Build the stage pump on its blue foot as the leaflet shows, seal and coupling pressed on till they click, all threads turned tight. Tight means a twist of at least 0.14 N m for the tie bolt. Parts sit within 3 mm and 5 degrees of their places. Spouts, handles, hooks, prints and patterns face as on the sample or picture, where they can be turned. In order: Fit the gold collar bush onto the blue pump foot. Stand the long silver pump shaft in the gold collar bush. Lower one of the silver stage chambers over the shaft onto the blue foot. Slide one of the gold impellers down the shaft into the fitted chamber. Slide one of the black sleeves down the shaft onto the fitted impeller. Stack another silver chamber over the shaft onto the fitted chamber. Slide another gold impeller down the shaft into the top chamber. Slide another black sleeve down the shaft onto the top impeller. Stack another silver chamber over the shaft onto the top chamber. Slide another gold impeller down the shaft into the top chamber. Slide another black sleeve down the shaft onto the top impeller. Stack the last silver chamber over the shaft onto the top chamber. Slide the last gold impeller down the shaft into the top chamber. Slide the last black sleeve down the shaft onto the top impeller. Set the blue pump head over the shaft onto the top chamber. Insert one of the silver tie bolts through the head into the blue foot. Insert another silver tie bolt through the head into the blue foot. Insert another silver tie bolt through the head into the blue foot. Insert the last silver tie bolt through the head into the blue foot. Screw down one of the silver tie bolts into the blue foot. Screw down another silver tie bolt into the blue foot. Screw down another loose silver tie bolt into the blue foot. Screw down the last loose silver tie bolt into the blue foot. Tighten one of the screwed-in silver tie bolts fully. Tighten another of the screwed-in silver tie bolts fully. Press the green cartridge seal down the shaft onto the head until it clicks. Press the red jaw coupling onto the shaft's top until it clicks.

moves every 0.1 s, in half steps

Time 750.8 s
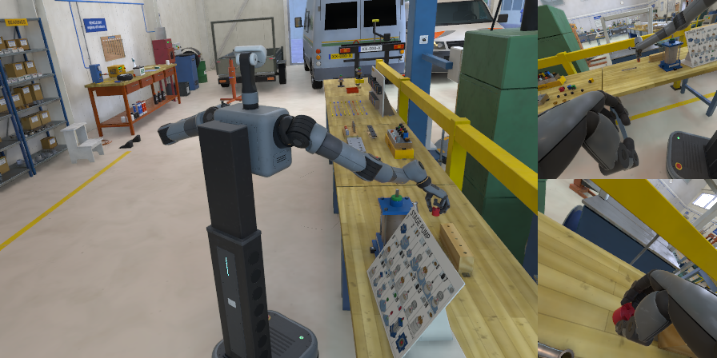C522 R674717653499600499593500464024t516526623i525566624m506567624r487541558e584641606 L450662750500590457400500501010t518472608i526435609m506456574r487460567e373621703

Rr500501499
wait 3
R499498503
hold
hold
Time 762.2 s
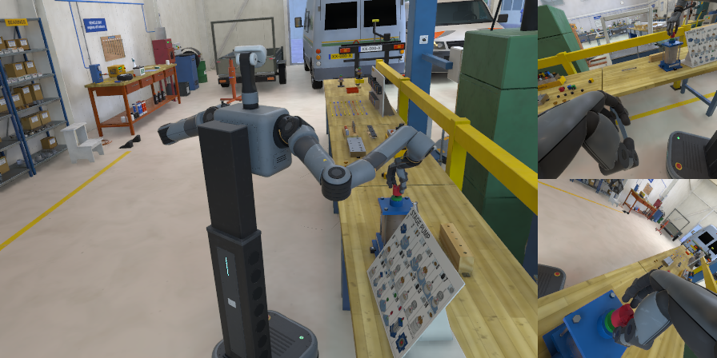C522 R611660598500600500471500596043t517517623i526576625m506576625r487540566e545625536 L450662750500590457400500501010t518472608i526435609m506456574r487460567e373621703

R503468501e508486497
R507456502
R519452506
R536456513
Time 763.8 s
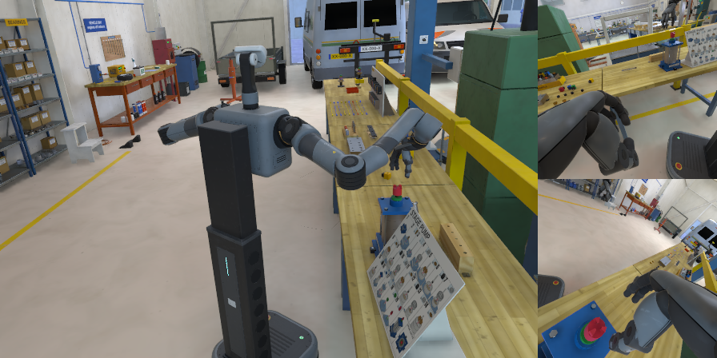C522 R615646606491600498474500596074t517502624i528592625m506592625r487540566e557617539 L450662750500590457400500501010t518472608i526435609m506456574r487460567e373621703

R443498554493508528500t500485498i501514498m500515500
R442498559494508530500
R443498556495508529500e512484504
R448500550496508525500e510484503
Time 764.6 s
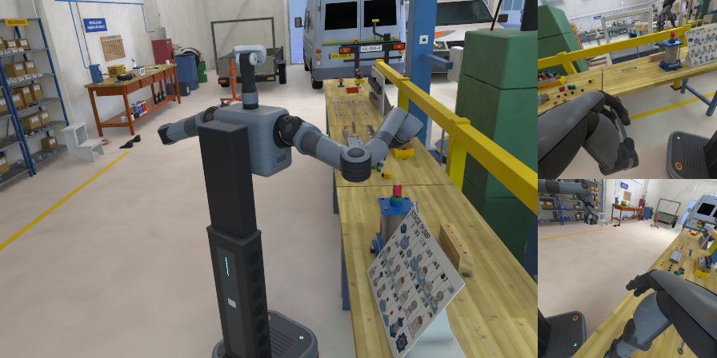C522 R594646625459591493483501599096t517487622i529606623m506607625r487540566e561613541 L450663750500590457400500501010t518472608i526435609m506456574r487460567e373621703

hold
hold
hold
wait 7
Lt499505500i500495500
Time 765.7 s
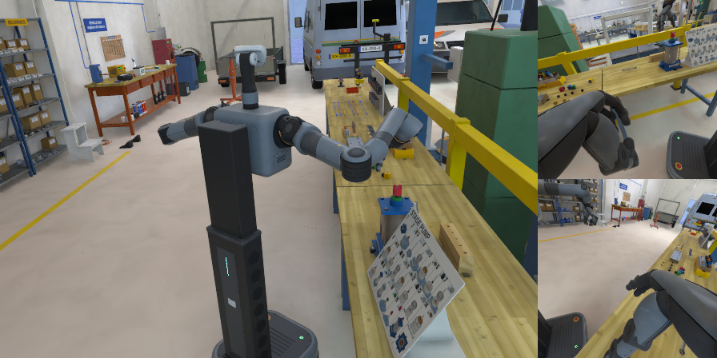C522 R594646625458591493484501599096t517487622i529606623m506607625r487540566e561613541 L450662750500590457400500501010t518472608i526435609m506456574r487460567e373621703

Lt499510501i501490500
Lt499514503i501485503
Lt500517510i501483511
Lt500516514i501486515
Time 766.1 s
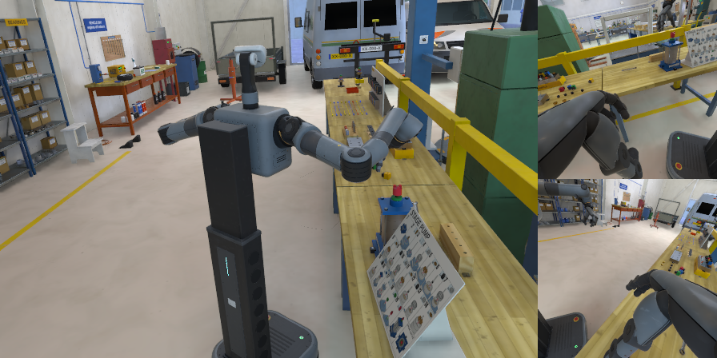C522 R594646625458591493484501599096t517487622i529606623m506607625r487540566e561613541 L450662750500590457400500501036t517489615i527417617m506456574r487460567e373621703

Lt500517512i501484512
Lt500517506i501484505
Lt500515500i501486500
Lt501510498i501491498
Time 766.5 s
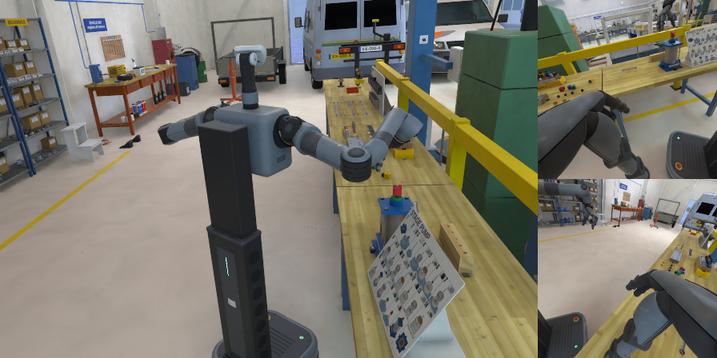C522 R594646625458591493484501599096t517487622i529606623m506607625r487540566e561613541 L450662750500590457400500501066t516509623i529397625m506456574r487460567e373621703

hold
Lt500503499
Li500499500
hold
hold
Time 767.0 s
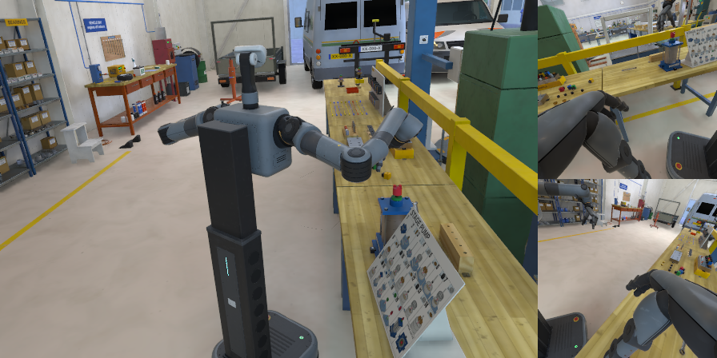C522 R594646625458591493484501599096t517487622i529606623m506607625r487540566e561613541 L450662750500590457400500501071t517513622i529394623m506456574r487460567e373621703

hold
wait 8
L499500498
hold
hold
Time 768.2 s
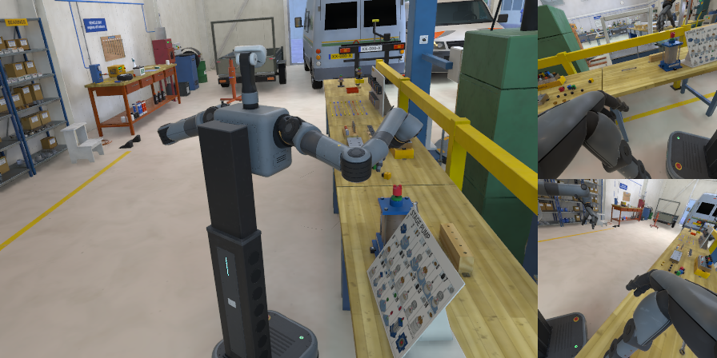C522 R594646625458591493484501599096t517487622i529606623m506607625r487540566e561613541 L449663750500590457400500501071t517513622i529395624m506456574r487460567e373621702

hold
hold
hold
hold
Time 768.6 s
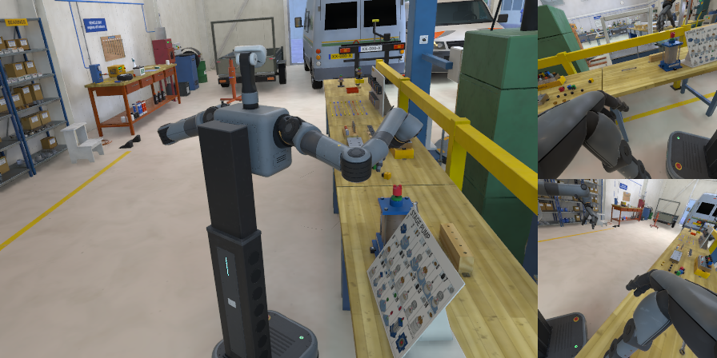C522 R594646625458591493484501599096t517487622i529606623m506607625r487540566e561613541 L450663750500590457400500501071t517513622i529395624m506456574r487460567e373621702

hold
hold
hold
hold
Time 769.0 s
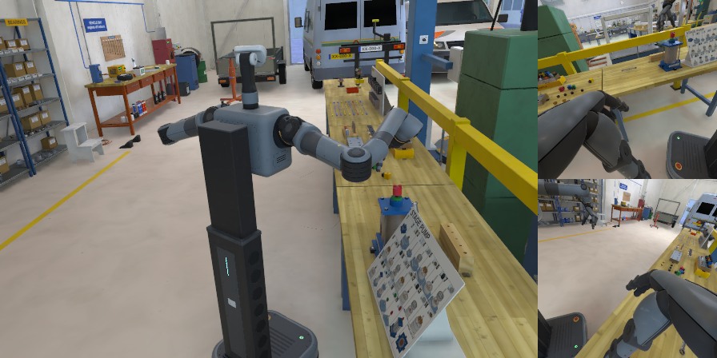C522 R594646625458591493484501599096t517487622i529606623m506607625r487540566e561613541 L450663750500590457400500501071t517513622i529395624m506456574r487460567e373621702

done
